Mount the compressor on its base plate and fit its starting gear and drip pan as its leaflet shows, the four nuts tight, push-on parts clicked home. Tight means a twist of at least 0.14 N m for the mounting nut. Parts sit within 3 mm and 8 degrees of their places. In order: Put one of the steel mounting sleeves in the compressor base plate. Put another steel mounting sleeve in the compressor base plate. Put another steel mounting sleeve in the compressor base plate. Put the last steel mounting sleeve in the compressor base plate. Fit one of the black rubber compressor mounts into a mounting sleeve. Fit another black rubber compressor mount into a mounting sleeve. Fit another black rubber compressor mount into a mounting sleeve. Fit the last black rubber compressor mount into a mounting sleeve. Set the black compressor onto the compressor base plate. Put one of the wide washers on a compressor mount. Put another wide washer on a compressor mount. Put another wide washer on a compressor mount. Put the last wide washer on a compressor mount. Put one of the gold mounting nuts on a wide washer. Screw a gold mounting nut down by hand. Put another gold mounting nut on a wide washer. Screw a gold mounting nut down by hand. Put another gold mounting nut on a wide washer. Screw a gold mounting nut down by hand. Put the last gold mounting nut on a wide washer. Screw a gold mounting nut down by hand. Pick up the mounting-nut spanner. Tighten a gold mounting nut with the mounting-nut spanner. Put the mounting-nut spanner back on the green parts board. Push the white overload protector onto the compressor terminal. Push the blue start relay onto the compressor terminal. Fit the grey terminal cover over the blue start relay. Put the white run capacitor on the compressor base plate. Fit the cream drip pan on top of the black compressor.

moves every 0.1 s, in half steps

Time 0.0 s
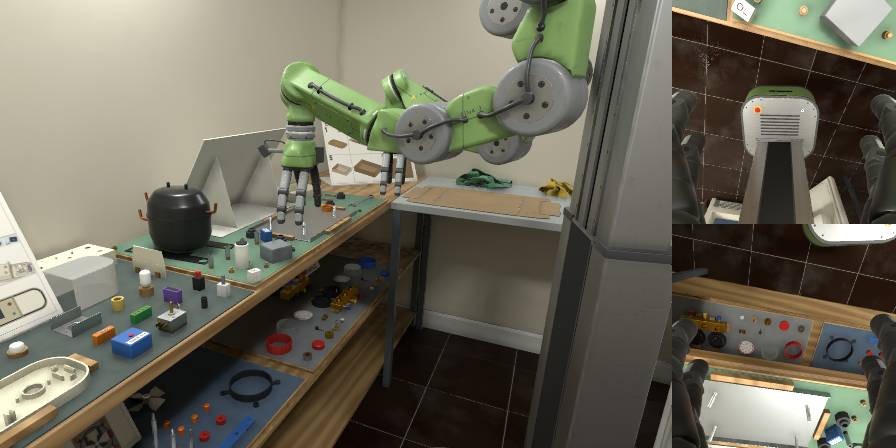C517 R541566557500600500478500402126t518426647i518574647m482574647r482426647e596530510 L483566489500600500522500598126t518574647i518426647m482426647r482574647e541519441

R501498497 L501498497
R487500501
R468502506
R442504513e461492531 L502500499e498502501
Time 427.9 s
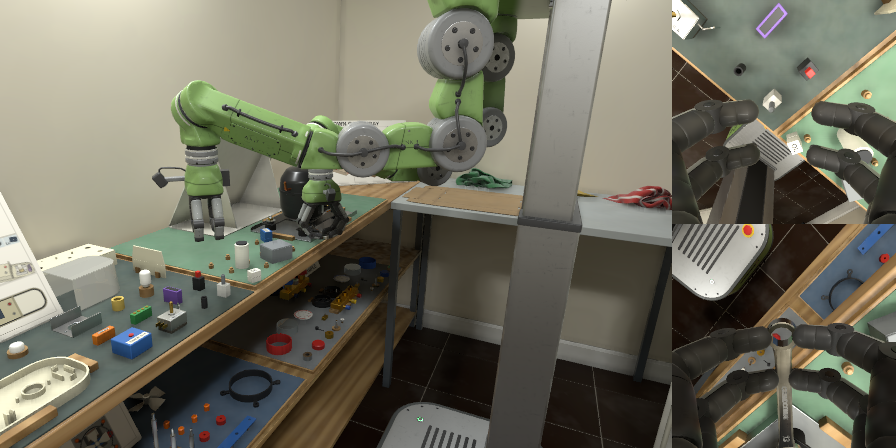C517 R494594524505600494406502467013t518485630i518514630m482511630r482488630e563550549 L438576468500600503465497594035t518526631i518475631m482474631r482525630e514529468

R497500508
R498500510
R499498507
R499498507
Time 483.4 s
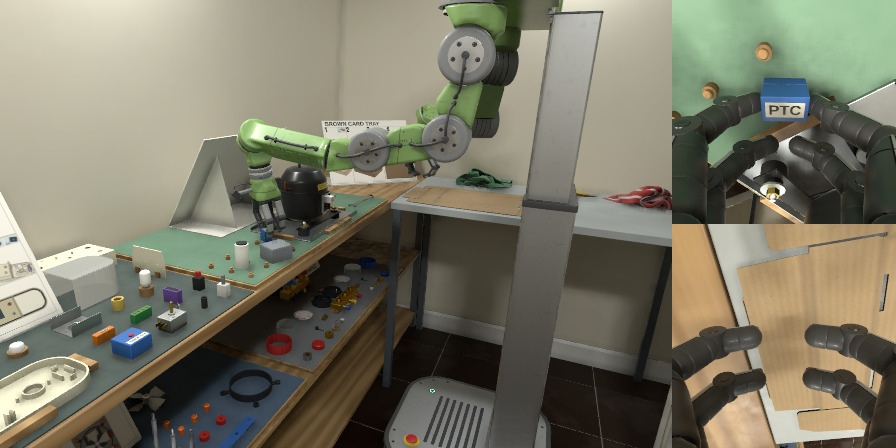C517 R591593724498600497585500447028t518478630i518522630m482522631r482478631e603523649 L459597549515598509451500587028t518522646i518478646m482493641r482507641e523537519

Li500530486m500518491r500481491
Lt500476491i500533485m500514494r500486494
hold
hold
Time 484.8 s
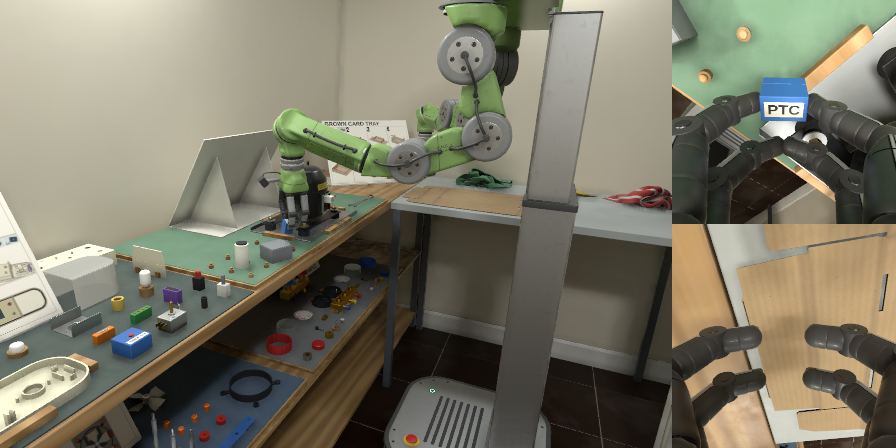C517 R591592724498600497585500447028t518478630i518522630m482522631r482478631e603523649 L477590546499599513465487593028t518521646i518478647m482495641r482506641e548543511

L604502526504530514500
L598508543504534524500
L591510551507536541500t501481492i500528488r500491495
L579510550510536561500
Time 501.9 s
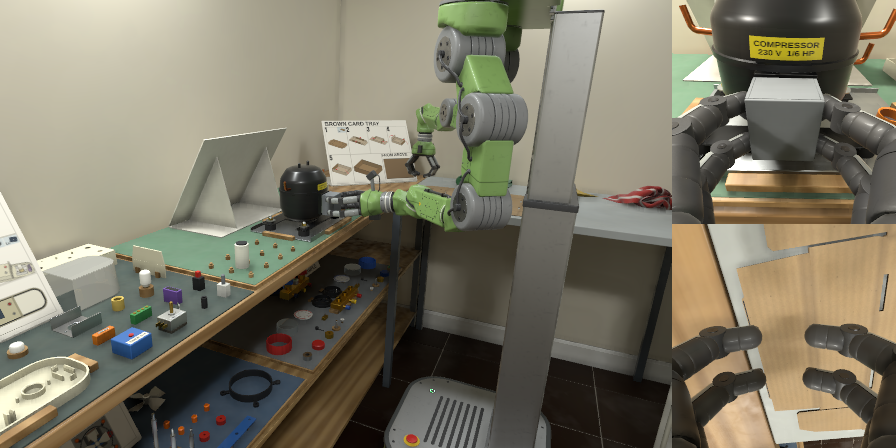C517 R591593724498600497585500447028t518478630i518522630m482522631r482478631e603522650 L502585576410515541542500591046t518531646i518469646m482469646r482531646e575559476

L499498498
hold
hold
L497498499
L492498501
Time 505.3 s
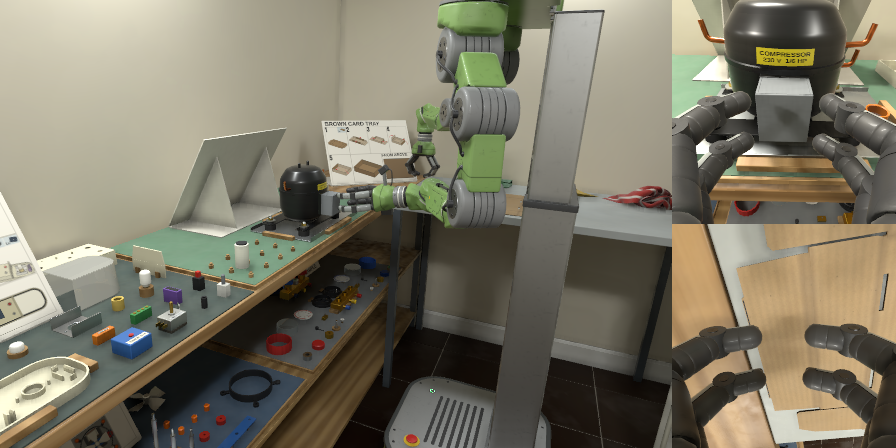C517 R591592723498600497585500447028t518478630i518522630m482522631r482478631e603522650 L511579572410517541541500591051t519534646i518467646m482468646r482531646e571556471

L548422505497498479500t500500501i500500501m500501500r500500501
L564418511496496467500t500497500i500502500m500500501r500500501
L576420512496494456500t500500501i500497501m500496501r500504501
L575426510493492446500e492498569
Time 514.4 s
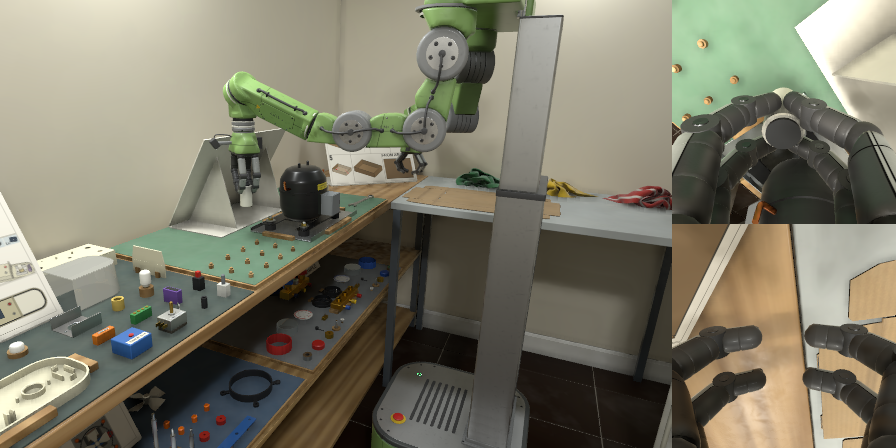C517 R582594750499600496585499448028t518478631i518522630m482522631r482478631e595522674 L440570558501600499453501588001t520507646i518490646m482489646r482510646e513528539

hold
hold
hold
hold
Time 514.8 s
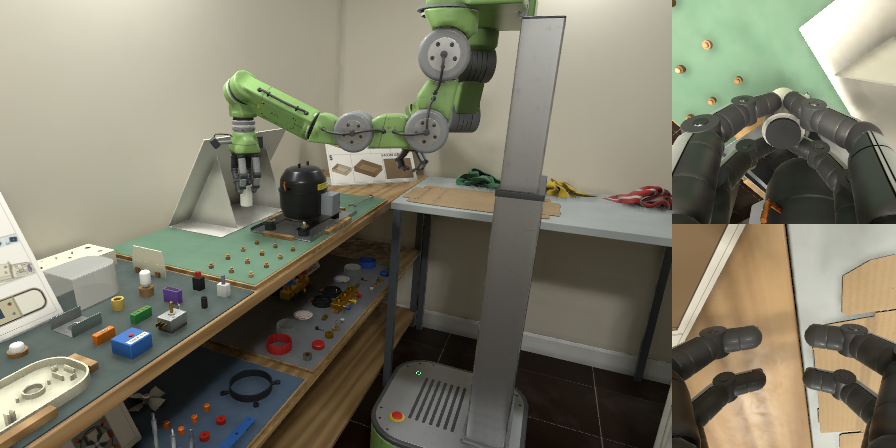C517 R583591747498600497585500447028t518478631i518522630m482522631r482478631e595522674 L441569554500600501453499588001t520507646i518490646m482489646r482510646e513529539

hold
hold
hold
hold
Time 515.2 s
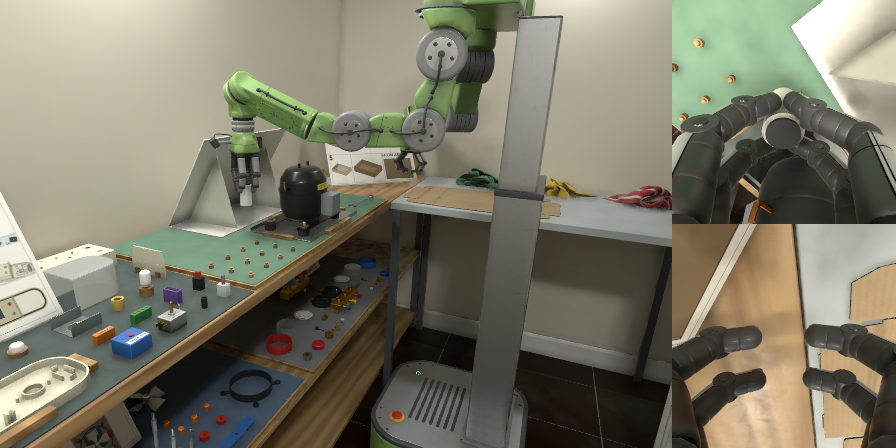C517 R583593749498600496585499448028t518478631i518522630m482522631r482478631e595522675 L441570557500600500453500588001t520507646i518490646m482489646r482510646e513528540

hold
hold
L501474502
L504448509
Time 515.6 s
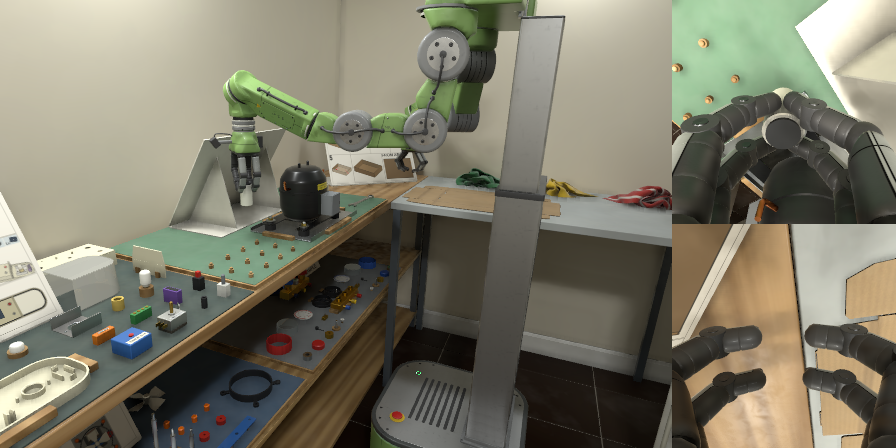C517 R583592748498600497585500447028t518478631i518522630m482522631r482478631e595522674 L441568556500600500453500588001t520507646i518490646m482489646r482510646e513527540

L513434529t499487494i500519491m500520491r500480491
L528436553500498500500t499488494i500518491m500518491r500482491
L538446575500496500500
L543458586t499487493i500520490m500521490r500479490
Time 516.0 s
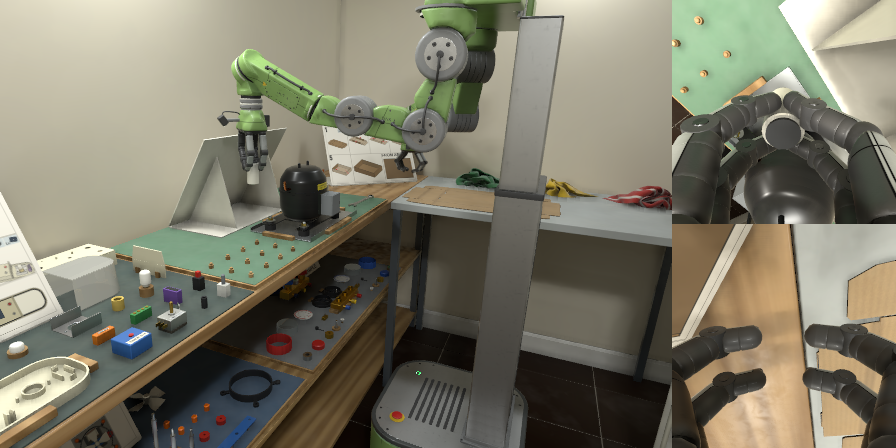C517 R583593749498600497585500447028t518478631i518522630m482522631r482478631e595522674 L446555567500600500452500588001t520507646i518490646m482489646r482510646e515519544

L544466594500498500500t499488494i500518491m500518491r500482491
L543472595500496500500i500518492
L541476596500496500500
L542480597500496500500
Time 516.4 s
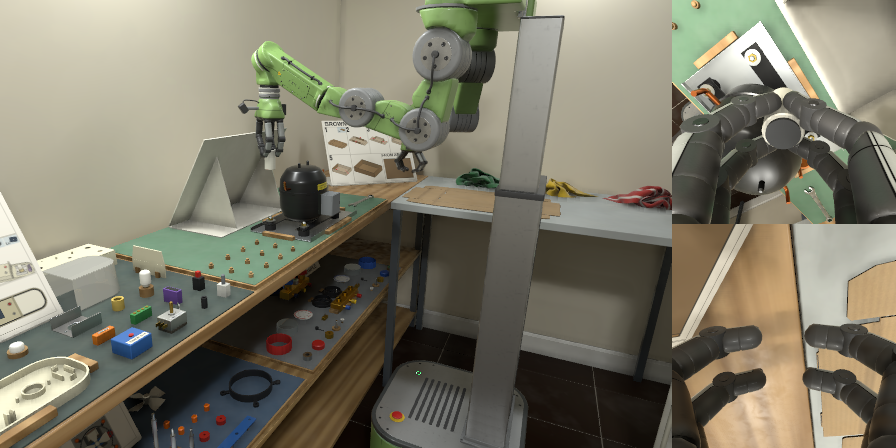C517 R583593749498600497585500447028t518478631i518522630m482522631r482478631e595522674 L455549587499600499450500586000t520506646i518490646m482489646r482510646e518514553

L542480597
L542482597502498499500
L540486598502496499500t499487493i500520490m500521490r500479490
L540488598t499485492i500523488m500523488r500477488
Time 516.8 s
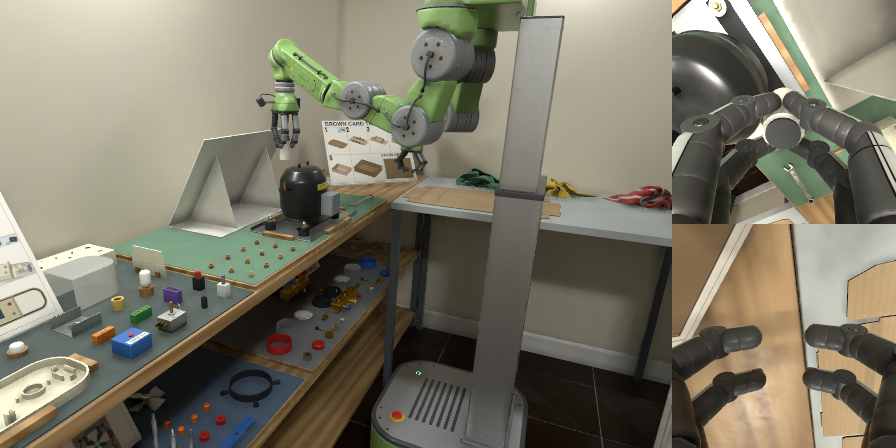C517 R583593749498600497585500448028t518478631i518522630m482522631r482478631e595522674 L463546609500600499448501585000t520506646i518490646m482489646r482510646e519511563

L540490598501496502500t499484491i500525486m500526486r500475486
L539492601
L539494601503496501500i500525487
L538494599m500525487
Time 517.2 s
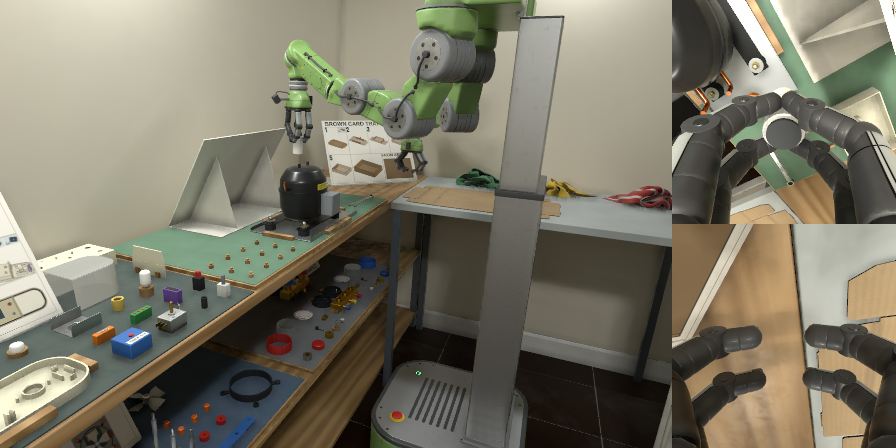C517 R583593749498600497585500448028t518478631i518522630m482522631r482478631e595522674 L471544631499600498446501584000t520504645i518491645m482490646r482510646e519509577

L538498599503496501500
L540500598
L544506594503496501500
L549514583
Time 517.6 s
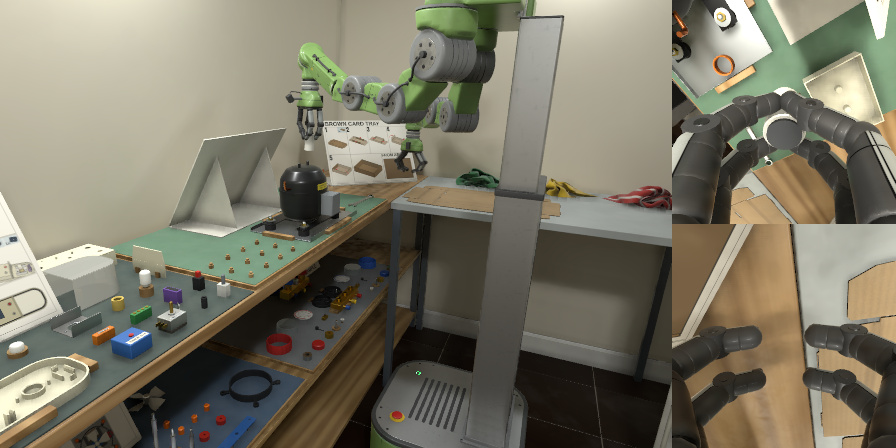C517 R583593749498600497585500448028t518478631i518522630m482522631r482478631e595522674 L480545653499600498443501582000t520504644i518491645m482490646r482510646e520507592

L549526550504496500500
L547538512
L539550460
L531552422t498491496i500517492m500517492r500481492
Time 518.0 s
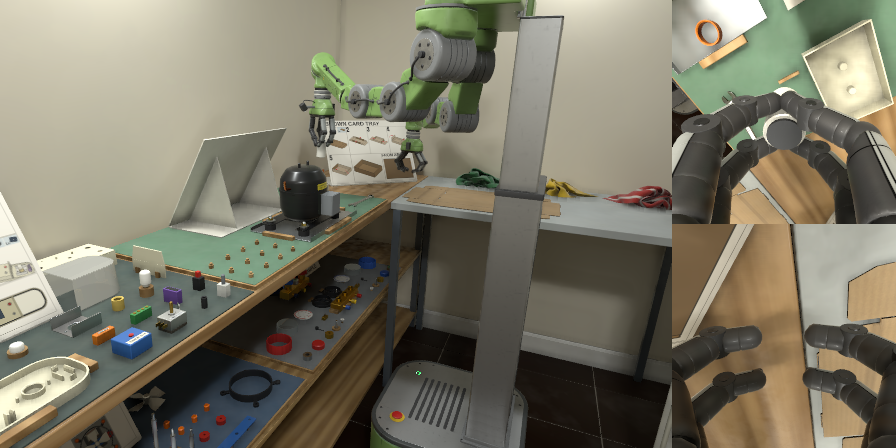C517 R583593749498600496585500447028t518478631i518522630m482522631r482478631e595522674 L490553657499600499442500581000t520504644i518491645m482490646r482510646e526515593

L522550402i500518492m500519491r500480491
L516548399t498489494i500520490m500521489r500478489
L514548399t498486493i500523488m500524488r500475487
L513554402t498486492i500524487m500525487r500473486
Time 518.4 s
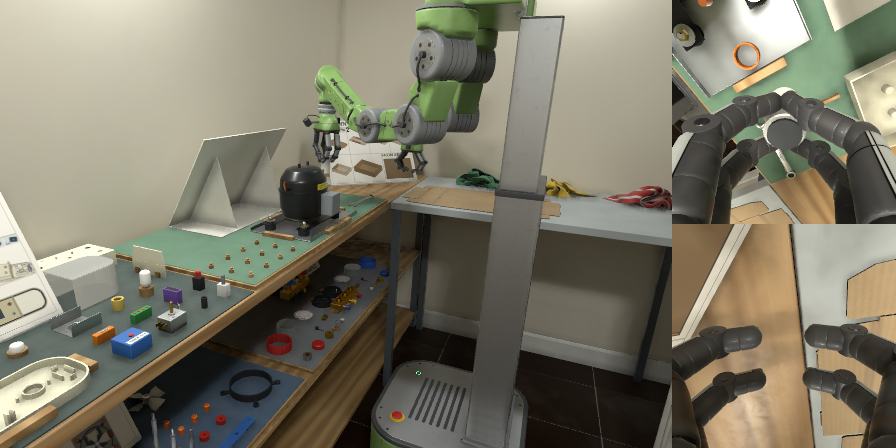C517 R583592748498600496585500448028t518478631i518522630m482522631r482478631e595522674 L493563637499600501442499581000t520504645i518491646m482490646r482511646e532530575

L512568420t498486492
L508580439
L503574463t498489494i500521490m500521489r500477489
L501556482497500499500t498491496i500517492m500518492r500481491
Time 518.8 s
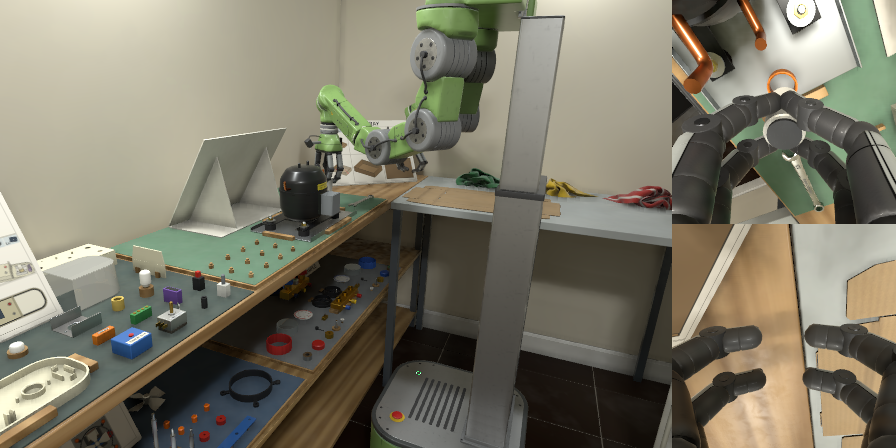C517 R583593748498600497585500447028t518478631i518522630m482522631r482478631e595522674 L495578624499600500442500581000t520504645i518491646m482490646r482510646e537543564

L501528493t498490495i500518491m500519491r500480490
Lt498491495i500517492m500518491r500481491
L501500497
Le508456490
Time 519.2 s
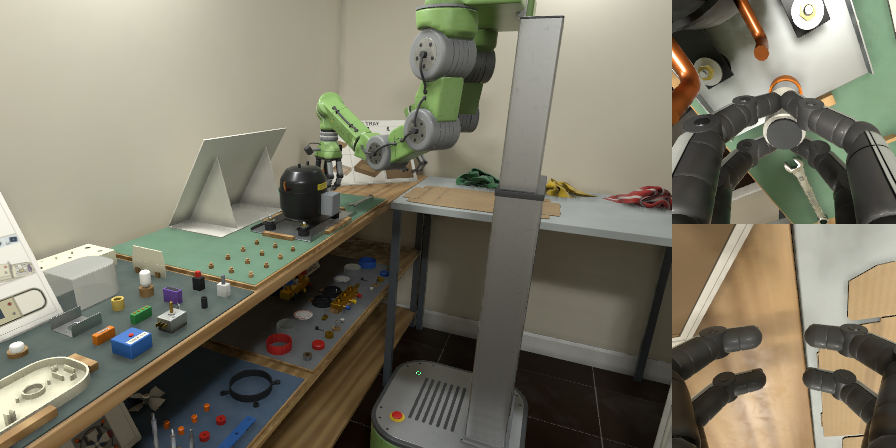C517 R583593749498600497585500448028t518478631i518522630m482522631r482478631e595522674 L495582624500600499442500581000t520504645i518491646m482489646r482511646e537545564

hold
L500500496
L501510497501500502500
L502522499e503510497
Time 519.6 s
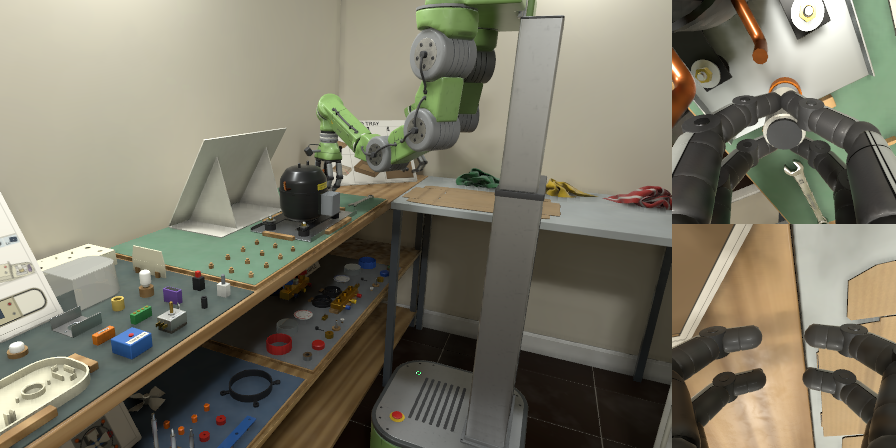C517 R583593749498600497585500448028t518478631i518522630m482522631r482478631e595522674 L495584624499600499442500581000t520504645i518491646m482489646r482511646e537546564

L502524499501500502500e505508496
L501518497
L501514497
L501512497
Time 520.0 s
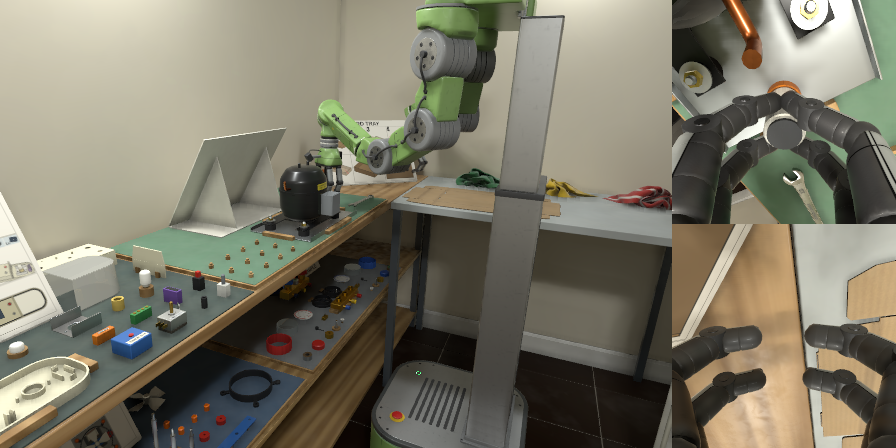C517 R583593749498600497585500447028t518478631i518522630m482522631r482478631e595522674 L495588624498600500442499581000t520504645i518491646m482490646r482511646e538547563

L501514497t498490495i500519491m500519491r500479490
L499514498i500517492m500518491r500480491
L501508497
hold
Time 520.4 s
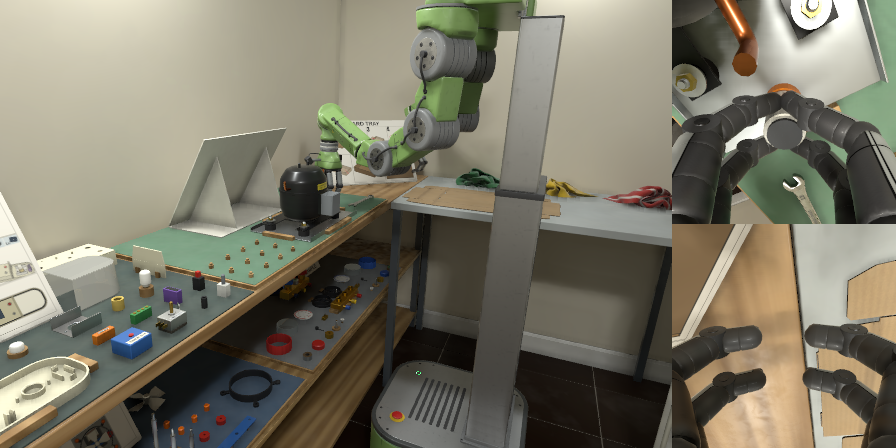C517 R583593749498600497585500447028t518478631i518522630m482522631r482478631e595522674 L495591624498600500442499581000t520504645i518491646m482490646r482511646e538549563

Lt498489494i500520490m500521490r500478489
Lt498490495i500517492m500518491r500480491
hold
L501504497i500518491m500519491r500479490
L501508497t498488494i500521490m500522489r500477489
L501512497t498486493i500523488m500524488r500474487
L501516497t498486492i500524487m500525486r500473486
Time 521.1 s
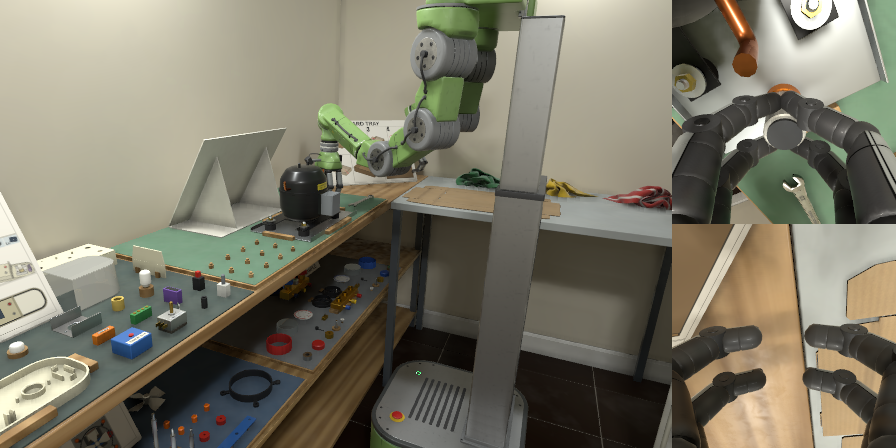C517 R583592748498600497585500448028t518478631i518522630m482522631r482478631e595522674 L495591624498600500442499581000t520504645i518491646m482490646r482510646e538549563

L501520497t498486492
L500524496
hold
L501520497
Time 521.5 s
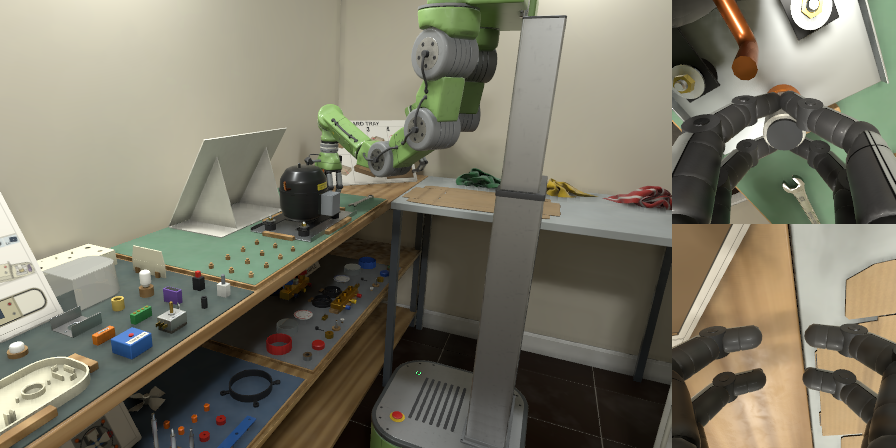C517 R583592748498600497585500448028t518478631i518522630m482522631r482478631e595522674 L495591624498600500442499581000t520503645i518491645m482490646r482510646e538549563

L501514497
L501506497
L503498497
L503492497
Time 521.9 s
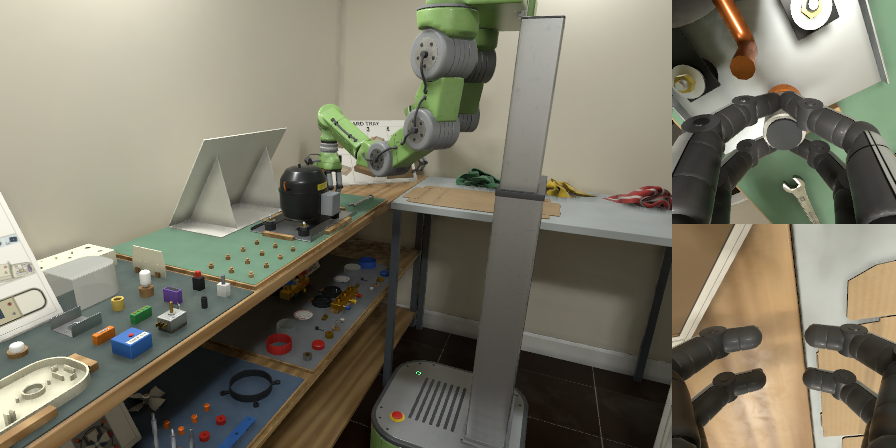C517 R583593749498600497585500447028t518478631i518522630m482522631r482478631e595522674 L495591624499600500442499581000t520503645i518491646m482490646r482510646e538549563

hold
L501492497t498488494i500522489m500523489r500476488
Lt498486492i500525487m500525487r500474486
hold
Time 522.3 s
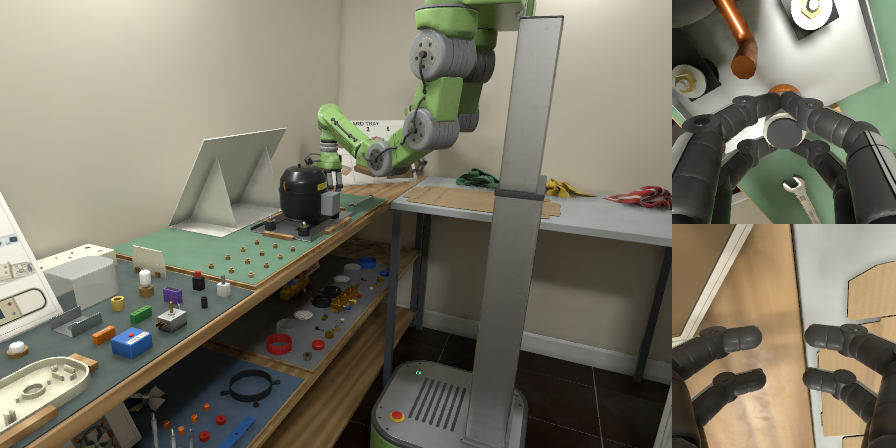C517 R583592749498600497585500447028t518478631i518522630m482522631r482478631e595522674 L495591624499600500442500581000t520504645i518491646m482490646r482510646e538549562

L501494497t498486492i500524487m500524487
L501498497t499495496i500514492m500515492r500484491
L501500497t499511500i500496498m500497498r500502498
Lt499523502i500483501m500484501r500516501
Lt499524502i500480501m500481501r500518501
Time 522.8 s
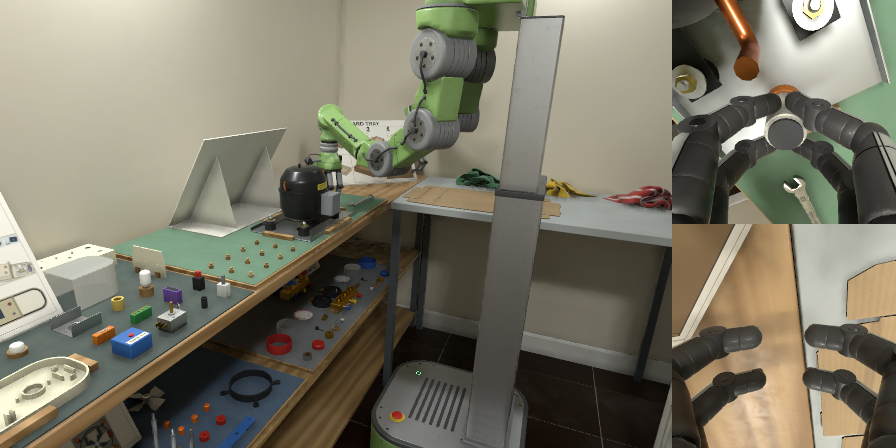C517 R583592748498600497585500447028t518478631i518522630m482522631r482478631e595522674 L495591624498600500442499581009t520513645i518487645m482486645r482514645e538549562

Lt498520501i500480502m500482501r500518501
Lt499506500i500491500m500492500r500508500
Lt499500500i500498500m500498500r500502500
Lm500501500r500499500
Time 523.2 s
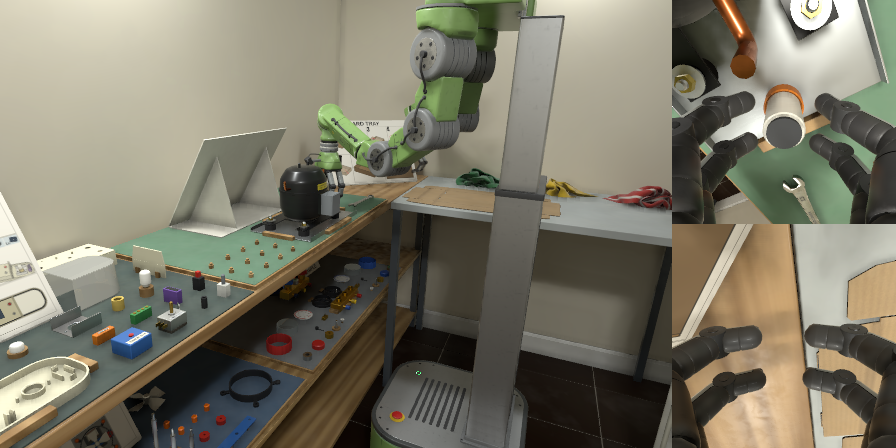C517 R583593749498600497585500448028t518478631i518522630m482522631r482478631e595522674 L495591624498600500442499581044t519530646i518470646m482471646r482530647e538549562

Lt500498500i500502500r500498500
hold
L501500497r500499500
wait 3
R477496484e491514489
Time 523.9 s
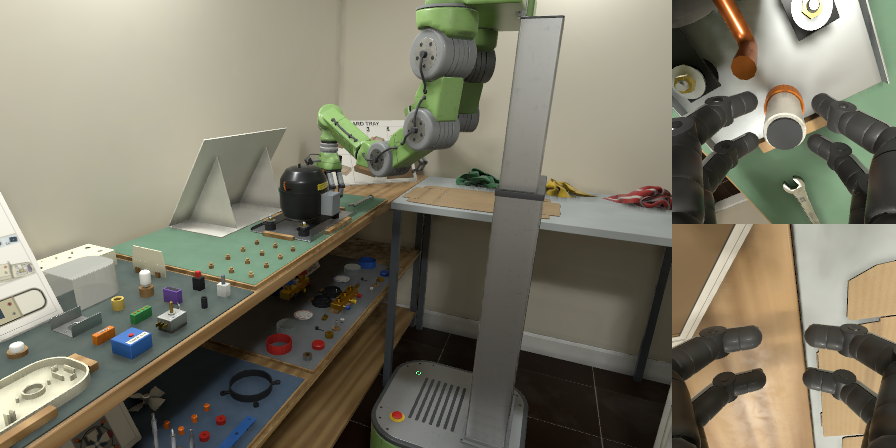C517 R583593749498600497585500447028t518478631i518522630m482522631r482478631e595522674 L495591624498600500442499581040t518528646i518472646m482472646r482528647e538549562

R453494469500498500500e480534476 Le499500503
R429496455e474540466 Le499496503
R415494448502498499500
R409494444502496499500
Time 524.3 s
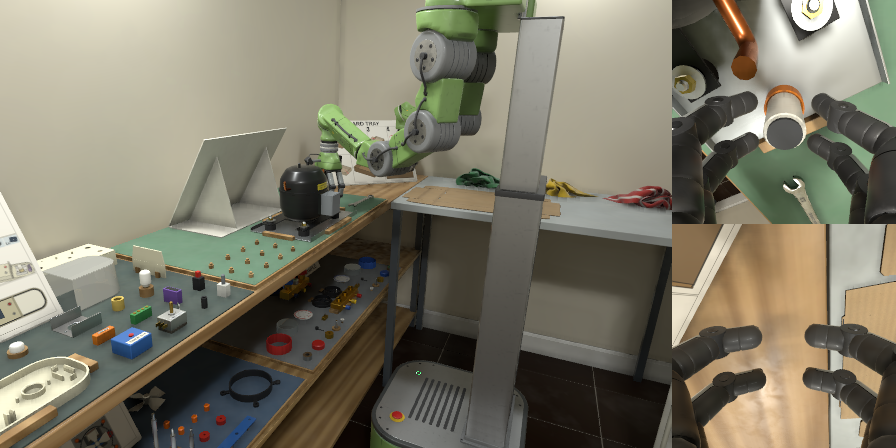C517 R569592741499600497586500449028t518478631i518522630m482522631r482478631e590529667 L495591624498600500442499581040t518528646i518472646m482472646r482528647e538549562

R408494443
R408494443
R409494444498498501500
R408496443500496500500
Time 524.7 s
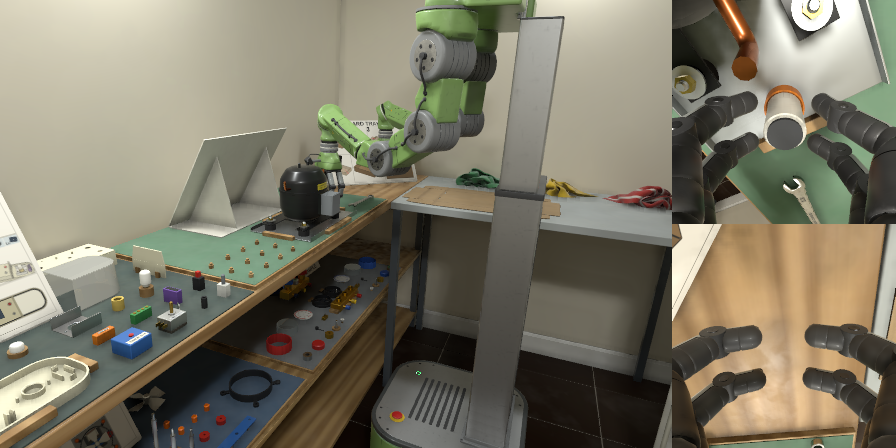C517 R549591729499600498587499450028t518478631i518522630m482522631r482478631e583531660 L495591624498600500442499581040t518528646i518472646m482472646r482528647e538549562

R407494443501496502500
R407494443501496502500
R408494443
R408494443500498500500
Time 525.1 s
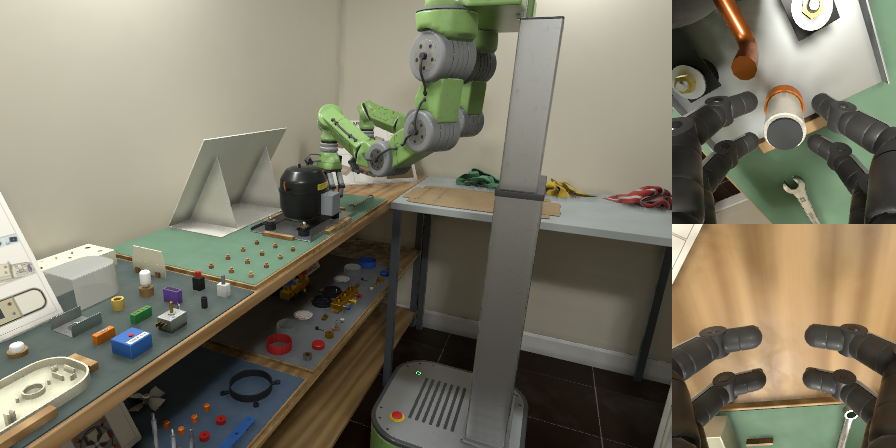C517 R529590717500600499588500452028t518478631i518522630m482522631r482478631e575531656 L495591624498600500442499581040t518528646i518472646m482472646r482528647e538549562

R408494443500496500500
R407494443
R407494443501498502500
R408494443501496502500
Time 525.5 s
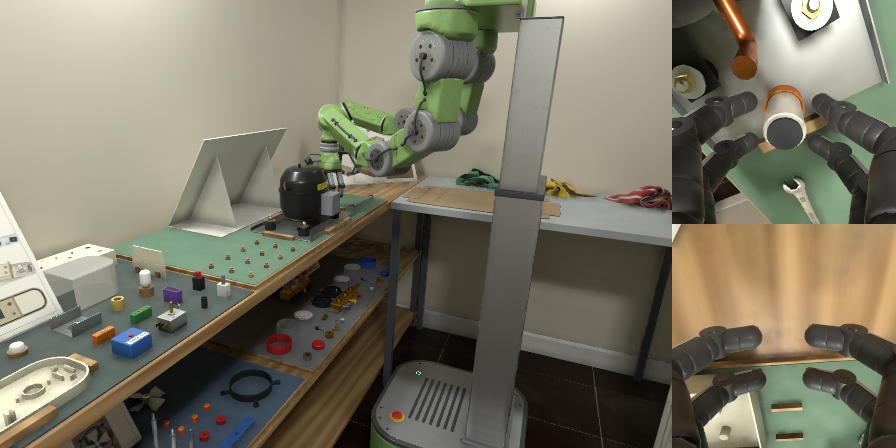C517 R509589706500600499589499454028t518478631i518522630m482522631r482478631e566530653 L495591624498600500442499581040t518528646i518472646m482472646r482528647e538549562

R408492443
R408492443501498502500
R408494443501498502500e440472490
R412494445501496502500e439470490 Le498496501
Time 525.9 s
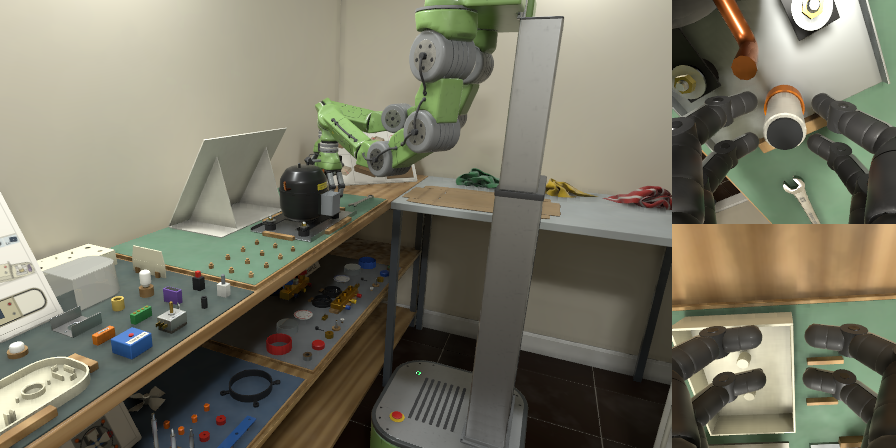C517 R489589694501600499590499456028t518478631i518522630m482522631r482478631e554527651 L495591624498600500442499581040t518528646i518472646m482472646r482528647e538549562

R418492449
R435494457503498501500
R450494468
R475496483
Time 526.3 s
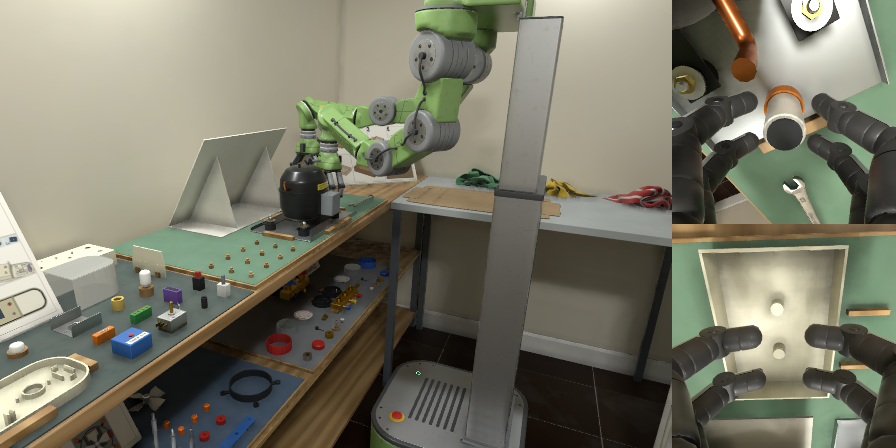C517 R474588685501600500591499458028t518478631i518522630m482522631r482478631e543521649 L495591624498600500442499581040t518528646i518472646m482472646r482528647e538548562

hold
hold
hold
hold
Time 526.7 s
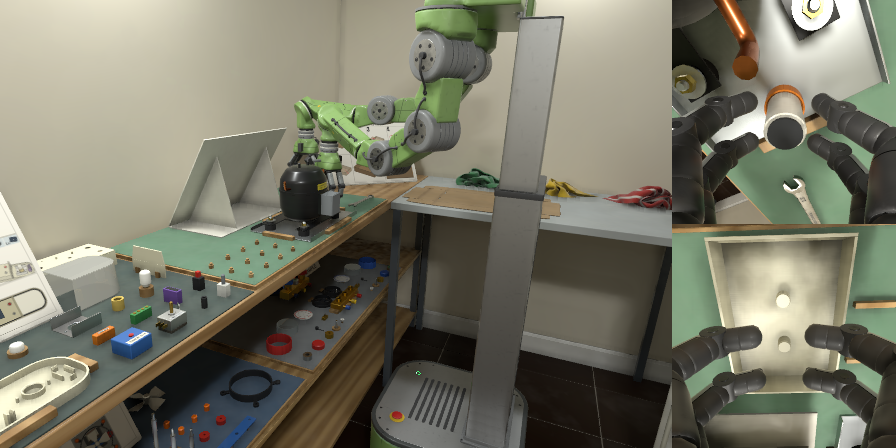C517 R474588685500600500591500458028t518478631i518522630m482522631r482478631e542521649 L495591624498600500442499581040t518528646i518472646m482472646r482528647e539548562

hold
hold
R502500499
hold
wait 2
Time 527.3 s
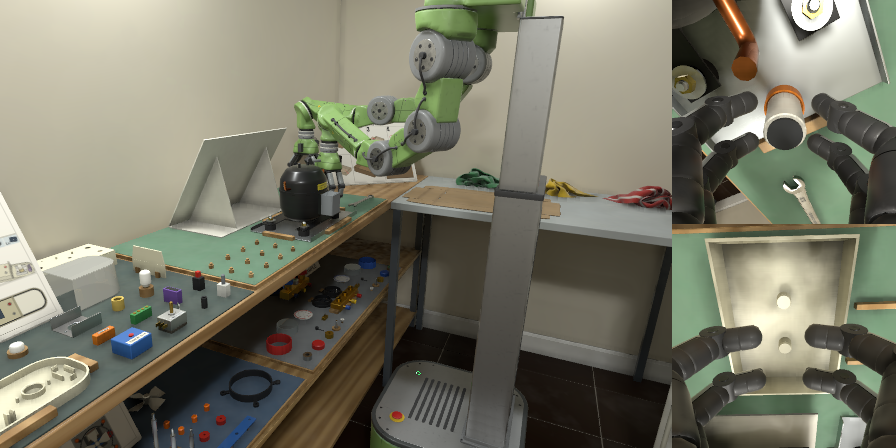C517 R474588685500600500591500458028t518478631i518522630m482522631r482478631e542521649 L495591624498600500442499581040t518528646i518472646m482472646r482528647e538548562

Rt500498502i500502502m500502502r500498502
Rt500489510i500513511m500513511r500487511
Rt500471517i500532517m500532517r500468517
Rt500459514i500540514m500540514r500460514
Rt500463506i500535506m500535506r500465506
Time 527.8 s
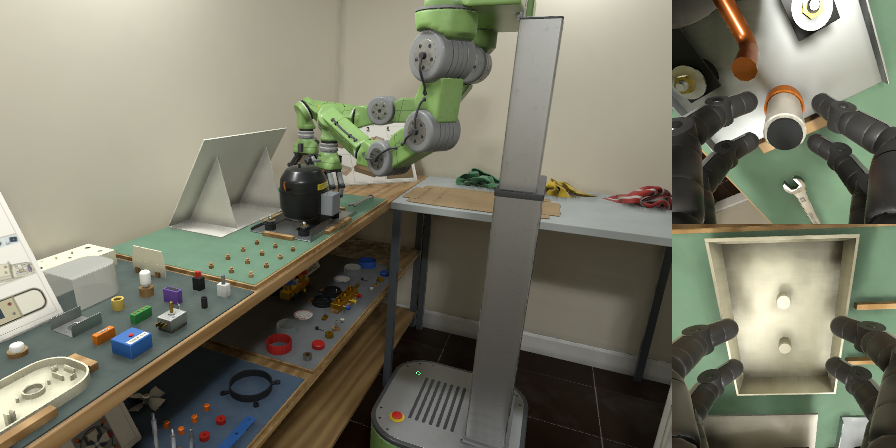C517 R473588685500600500591500458084t518451647i518550647m482550648r482450647e542521649 L495591624498600500442499581040t518528646i518472646m482472646r482528647e538548562

Rt500477500m500520500
Rt500488498i500512498m500512498r500488498
Rt500495499
Rm500504499
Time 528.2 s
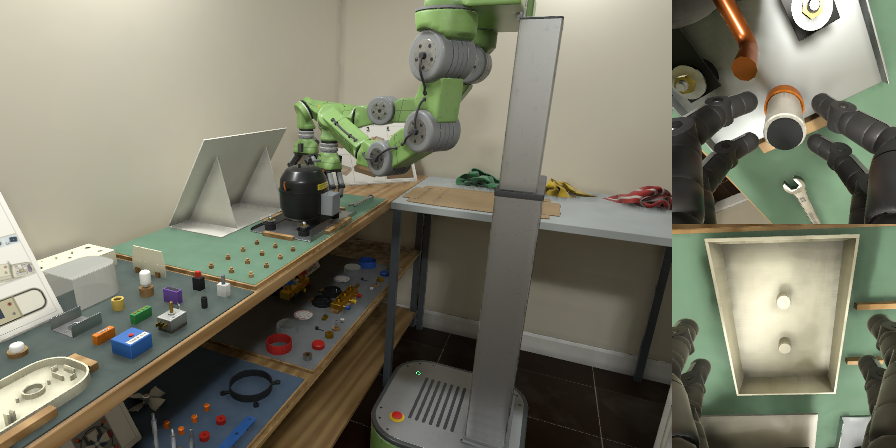C517 R474588685500600500591500458126t518426647i518572647m482572647r482427647e542521649 L495591624498600500442499581040t518528646i518472646m482472646r482528647e538548562

L501490497
R502496499 L501478497
L502468499
R504496498 L501470497
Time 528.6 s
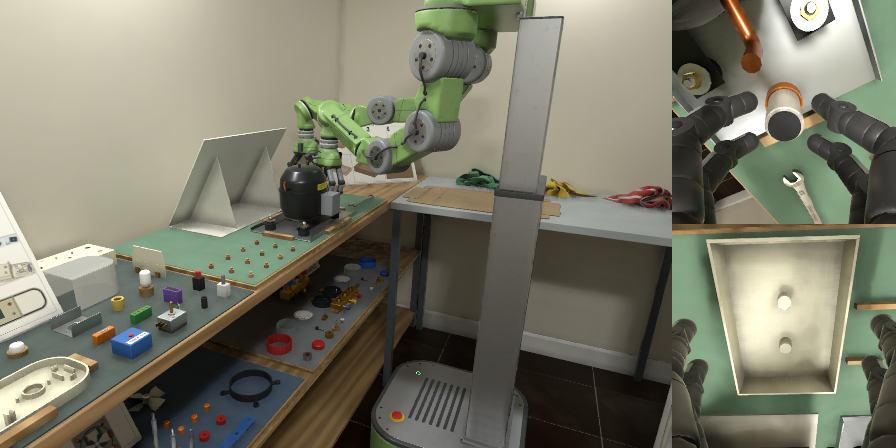C517 R473588685500600500591500458126t518426647i518574646m482574647r482426647e542521650 L495587624498600500442499581040t518528646i518472646m482472646r482528647e538546563

L501478497
hold
L502496499
hold
